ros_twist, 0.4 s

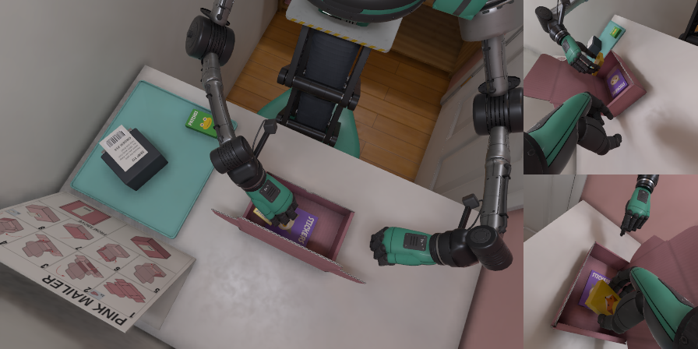R 523 23 921, 0 -3 -100, 22 97 -3, 50, tips 15 14 124, 21 79 125, 4 78 126, -13 74 122, -28 74 109. L 535 295 929, 25 2 -97, -3 100 1, 18, tips 15 -24 124, 15 -70 125, 6 -44 74, -10 -40 66, -22 -39 60. Base. Camera 685 61 1696, -26 -12 -96, -39 92 -1

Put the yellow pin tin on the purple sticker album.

right_twist: {linear: {x: 0.016, y: 0.114, z: -0.114}, angular: {x: -0.01, y: 0.01, z: 0.39}}
right_gripper: {position: 0.034}
right_thumb: {thumb_x: 0.000, thumb_y: 0.000, thumb_z: 0.000}
right_index: {index_x: 0.000, index_y: 0.000, index_z: 0.000}
right_middle: {middle_x: 0.000, middle_y: 0.000, middle_z: 0.000}
right_ring: {ring_x: 0.000, ring_y: 0.000, ring_z: 0.000}
right_little: {little_x: 0.000, little_y: 0.000, little_z: 0.000}
left_twist: {linear: {x: 0.000, y: 0.000, z: 0.000}, angular: {x: 0.00, y: 0.00, z: 0.00}}
left_gripper: {position: 0.018}
left_thumb: {thumb_x: 0.000, thumb_y: 0.000, thumb_z: 0.000}
left_index: {index_x: 0.000, index_y: 0.000, index_z: 0.000}
left_middle: {middle_x: 0.000, middle_y: 0.000, middle_z: 0.000}
left_ring: {ring_x: 0.000, ring_y: 0.000, ring_z: 0.000}
left_little: {little_x: 0.000, little_y: 0.000, little_z: 0.000}
cmd_vel: {linear: {x: 0.000, y: 0.000}, angular: {z: 0.000}}
